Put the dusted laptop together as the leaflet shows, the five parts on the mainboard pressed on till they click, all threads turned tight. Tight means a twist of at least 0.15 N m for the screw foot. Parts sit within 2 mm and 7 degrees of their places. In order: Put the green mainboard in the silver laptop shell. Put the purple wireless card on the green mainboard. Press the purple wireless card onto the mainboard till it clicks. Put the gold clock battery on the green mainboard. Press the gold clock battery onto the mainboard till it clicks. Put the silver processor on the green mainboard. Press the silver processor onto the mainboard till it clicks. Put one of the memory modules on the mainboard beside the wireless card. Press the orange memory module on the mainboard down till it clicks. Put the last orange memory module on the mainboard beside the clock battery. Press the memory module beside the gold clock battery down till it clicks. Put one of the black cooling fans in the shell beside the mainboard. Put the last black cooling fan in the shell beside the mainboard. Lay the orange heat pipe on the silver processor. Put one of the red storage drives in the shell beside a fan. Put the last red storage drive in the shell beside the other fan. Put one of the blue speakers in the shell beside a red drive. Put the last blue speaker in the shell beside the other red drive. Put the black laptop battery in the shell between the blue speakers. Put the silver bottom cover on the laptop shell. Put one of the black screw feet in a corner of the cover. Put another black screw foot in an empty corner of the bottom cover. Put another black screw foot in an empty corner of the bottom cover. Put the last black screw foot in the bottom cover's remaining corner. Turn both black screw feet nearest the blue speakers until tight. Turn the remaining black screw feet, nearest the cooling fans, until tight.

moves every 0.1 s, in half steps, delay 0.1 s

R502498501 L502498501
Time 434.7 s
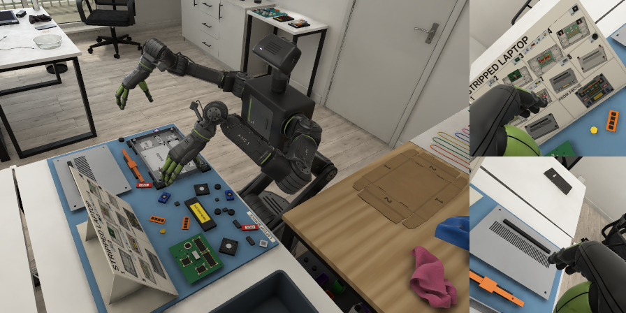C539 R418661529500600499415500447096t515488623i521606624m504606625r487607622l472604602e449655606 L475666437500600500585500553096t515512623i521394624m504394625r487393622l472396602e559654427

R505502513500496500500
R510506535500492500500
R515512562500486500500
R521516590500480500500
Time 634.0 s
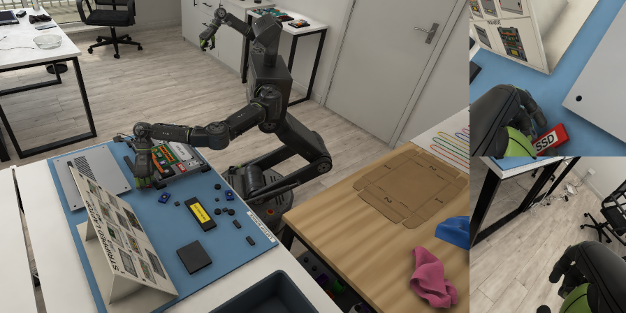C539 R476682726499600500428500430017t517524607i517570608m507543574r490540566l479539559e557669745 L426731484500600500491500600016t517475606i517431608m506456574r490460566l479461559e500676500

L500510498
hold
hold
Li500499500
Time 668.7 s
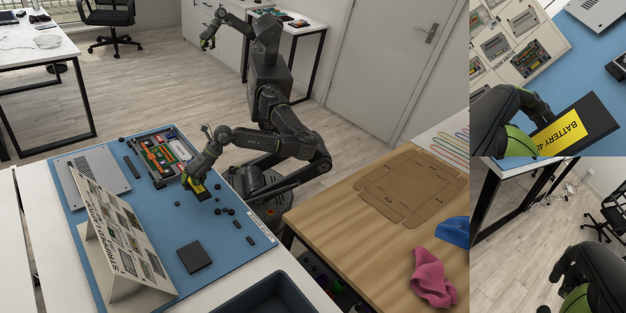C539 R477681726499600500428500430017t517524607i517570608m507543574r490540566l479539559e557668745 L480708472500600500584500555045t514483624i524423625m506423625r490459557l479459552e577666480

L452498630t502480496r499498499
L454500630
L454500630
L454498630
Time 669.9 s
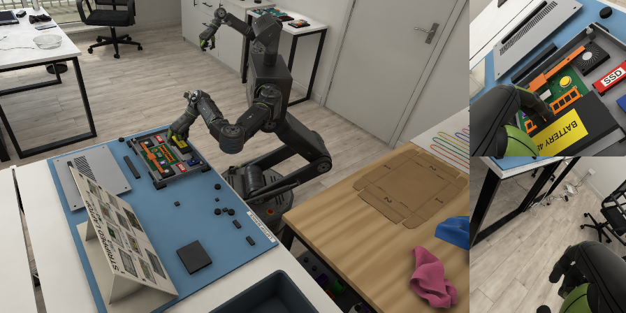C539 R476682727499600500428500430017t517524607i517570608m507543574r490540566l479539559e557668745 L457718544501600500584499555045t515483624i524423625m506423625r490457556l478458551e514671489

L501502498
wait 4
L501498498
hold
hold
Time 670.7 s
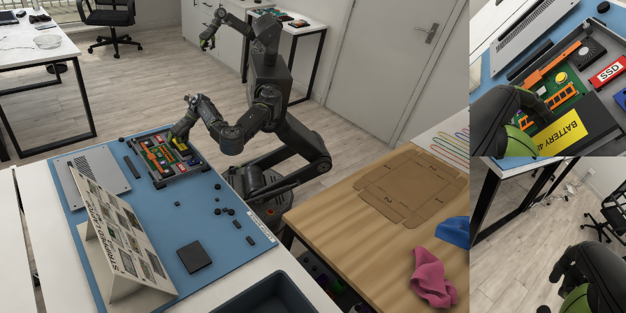C539 R476682726499600500428500430017t517524607i517570608m507543574r490540566l479539559e557668745 L457720544501600500584499555045t515483624i524423625m506423625r490457556l478458551e514672489

hold
L501510498
L503522495499500502500
L503518495
hold
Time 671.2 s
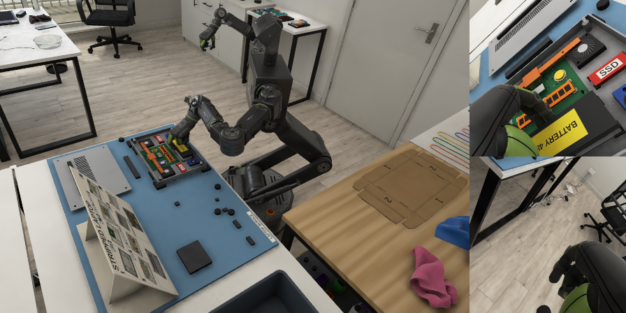C539 R476682726499600500428500430017t517524607i517570608m507543574r490540566l479539559e557668745 L457723543500600500584500555045t515483624i524423625m506423625r490457556l478458551e515673489

hold
L500502500502500500500
L500506500
L500508500
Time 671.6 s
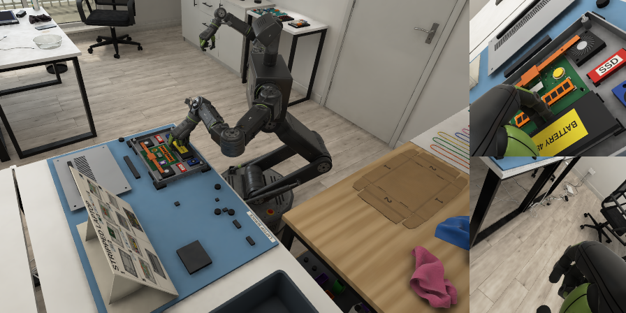C539 R476682726499600500428500430017t517524607i517570608m507543574r490540566l479539559e557668745 L457724543500600500584500555045t515483624i524423625m506423625r490457556l478458551e515674489

L500508498
L500506498
hold
hold
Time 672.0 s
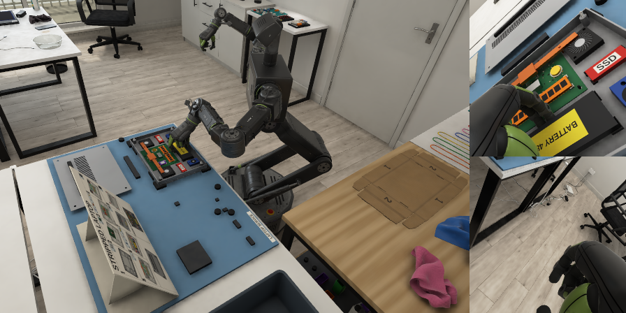C539 R476682726499600500428499430017t517524607i517570608m507543574r490540566l479539559e557668745 L457726543500600500584500555045t515483624i524423625m506423625r490457556l478458551e515675489

Lt500490499i500505500m500505499
Lt500501500i500501500m500501500
Lt500502500i500498500m500498500
Lt500503500i500496500m500496500
hold
Li500499500
Lt500502500
hold
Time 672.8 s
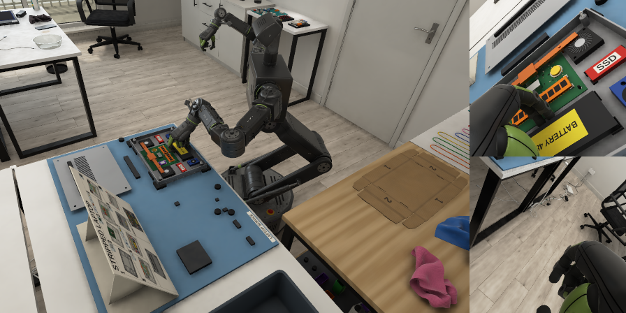C539 R476682726499600500428500430017t517524607i517570608m507543574r490540566l479539559e557668745 L457726543500600500584500555051t515485624i524420625m507420625r490457556l478458551e515675489

L500494500t500503500
L500480500m500499500
L500464500500502500500e500478498
L501452498r500501502l500501501
L501450498t501500500r500502504
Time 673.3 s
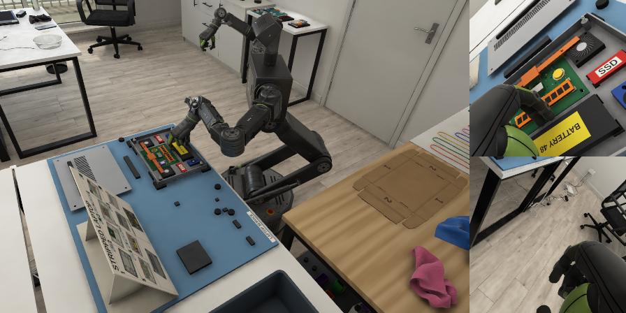C539 R476682726499600500428500430017t517524607i517570608m507543574r490540566l479539559e557668745 L457722543500600500584500554053t515488624i524420625m507419625r490457556l478458551e515672489

L500460498t500499500i500499500r500501503l501502505
L500476500r500501506l500500504
L500490498t500499500l500501503
L500498498r500501505l500500502
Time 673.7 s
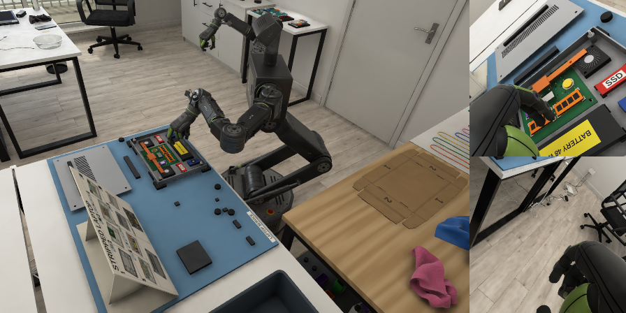C539 R476682726499600500428500430017t517524607i517570608m507543574r490540566l479539559e557668745 L457714543500600500584500554054t515488624i524419625m507419625r490459560l478460555e515669488

hold
Lr500500502l501500502
hold
Lr500500501 B501500499
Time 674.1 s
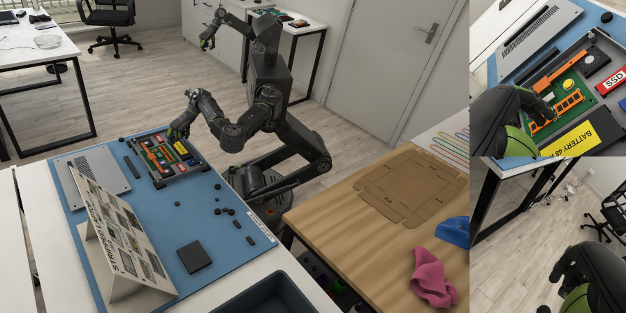C539 R476682726499600500428500430017t517524607i517570608m507543574r490540566l479539559e557668745 L457713543500600500584500554053t515487624i524419625m507419625r490460565l478460558e515669488

Ll500500501 B508503494
B522508484
B537512473
B548515466
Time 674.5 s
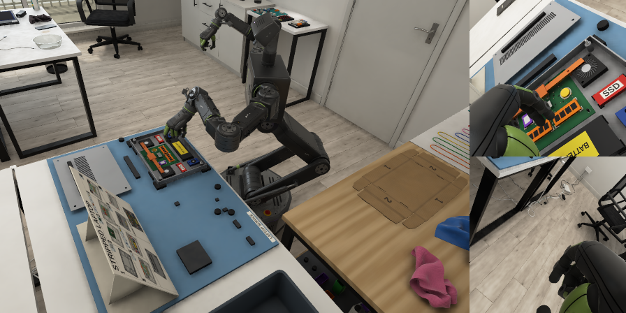C539 R476681727499600500426499433017t517524607i517570608m507543574r490540566l479539559e556668743 L450712545499600500586501551053t515487624i524419625m507419625r490460566l478460559e508669488

B552517463
B551517463
B544515468
L506494501500500500500 B532511477
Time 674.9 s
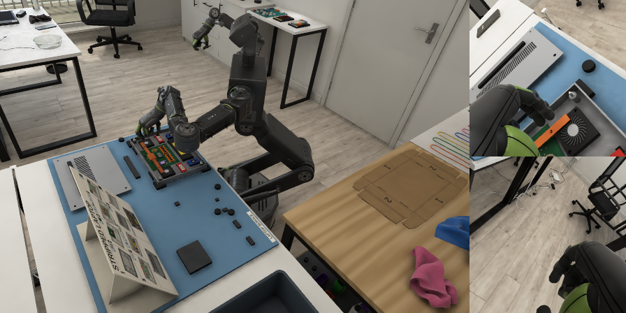C539 R465682727500600500419500441017t517524607i517570608m507543574r490540566l479539559e549668735 L420714548500600500591500542053t515487624i524419625m507419625r490460566l478460559e474669486

B516505488
hold
L509494502
hold
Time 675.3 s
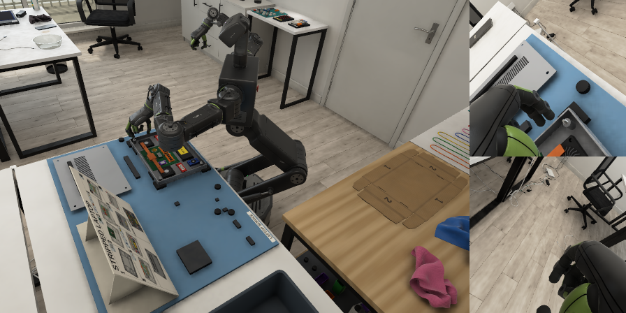C539 R463682727499600500417500444017t517524607i517570608m507543574r490540566l479539559e547668732 L413713550501600500592499539053t515487624i524419625m507419625r490460566l478460559e460669486

hold
hold
hold
hold
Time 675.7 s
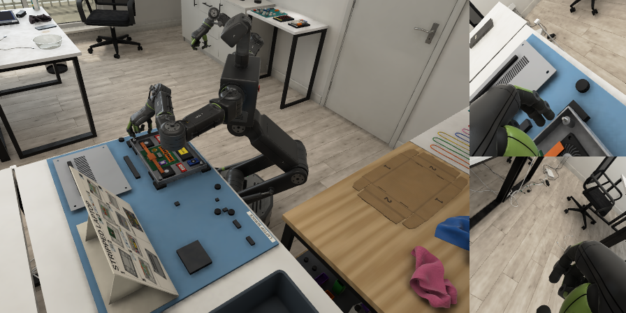C539 R463682728499600500417500444017t517524607i517570608m507543574r490540566l479539559e546668732 L413713551500600500592499539053t515487624i524419625m507419625r490460566l478460559e460669487

hold
L491486486t500493500i500507500m500507500
L476476469500498500500t500488500i500512500m500512500
L454478443500494500500t500488500i500512500m500512500
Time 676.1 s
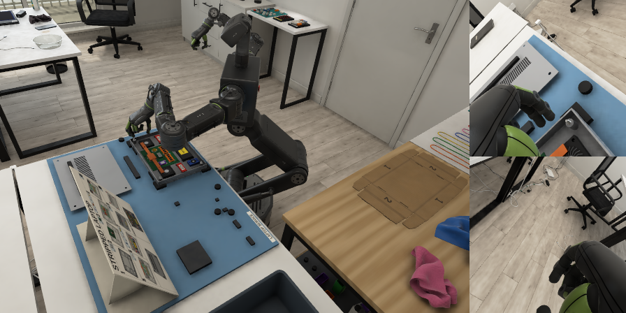C539 R463682728499600500417499444017t517524607i517570608m507543574r490540566l479539559e546668732 L411712549500600500592500539047t515484624i524422625m507422625r490460566l478460559e461669486

L436488420500492500500t500490500
L424496405500492500500t500495499m500502499r500500499
L421500397500492502500t500498500i500503500m500503500r501500500
L418500396500492502500t500496499m500503499r500500499
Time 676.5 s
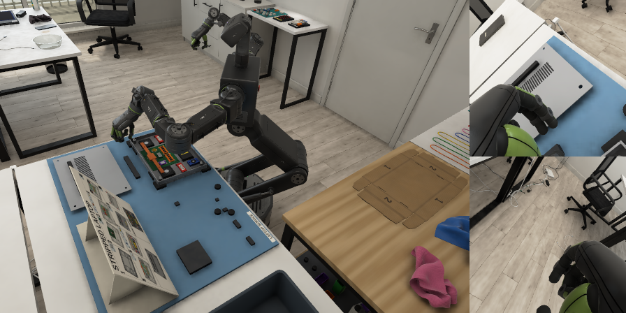C539 R463682728499600500417499444017t517524607i517570608m507543574r490540566l479539559e546668732 L395710529501600500589499545025t515473624i524433625m507432625r490460566l478460559e467668481

L419500398500492502500t501487496i499507498m499507498r500500497l501500498e503496497
L419500398500492502500t500497500i500502500m500501500r499500500l501501500e493494504
L419498398499492502500t501491498i499505499m500504499r500500499l501500499e482496510
L419500398498492500500t500503502i500499501m500499501r500500502l500500501
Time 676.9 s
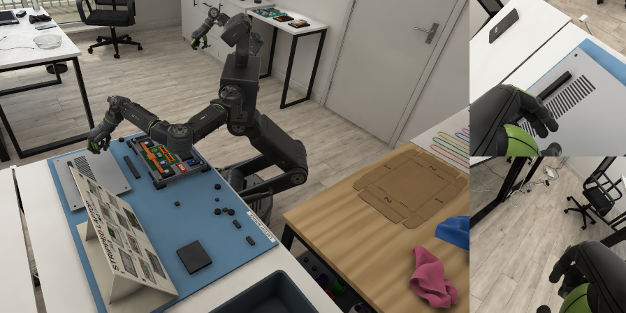C539 R463682727499600500417500444017t517524607i517570608m507543574r490540566l479539559e546668732 L379710510501600501587499549014t515466623i523437625m506436624r490460565l479461558e467668481

L420502402499492502500t500506502i500498501m500498501l500500501
L429522414500492502500
L445540431
L466548461499496502500
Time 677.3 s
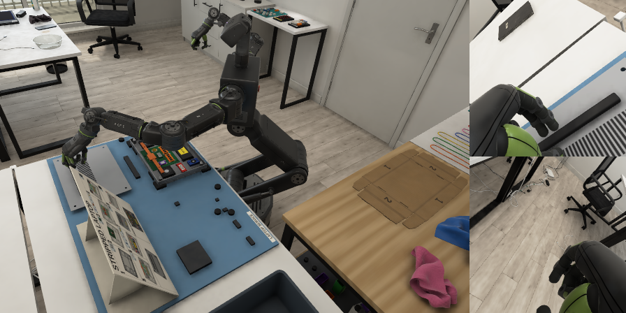C539 R463682727499600500417500444017t517524607i517570608m507543574r490540566l479539559e546668732 L362714488501600501584499554021t515471625i523435626m506435625r490460566l479461559e458669488

L486542485
L496524499
L500508500
hold
